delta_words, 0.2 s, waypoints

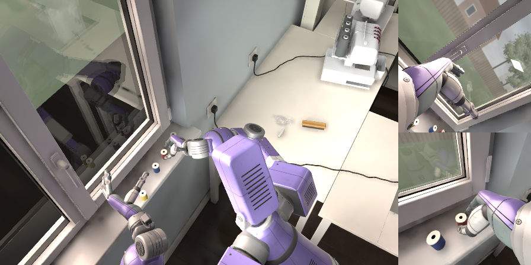R -202 1321 860, -62 78 -12, -20 0 98, 13, tips 15 26 124, 15 63 126, 7 45 63, -10 43 56. L -256 935 534, 8 -2 100, 100 -4 -8, 96, tips 15 12 123, 21 -106 124, 4 -106 125, -13 -107 122. Camera 1557, -4 81 59, 100 4 0

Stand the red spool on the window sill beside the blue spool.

R left 1 down 6 tipaway 0 close 13t501510498i502489497m500500500r500500500 L right 0
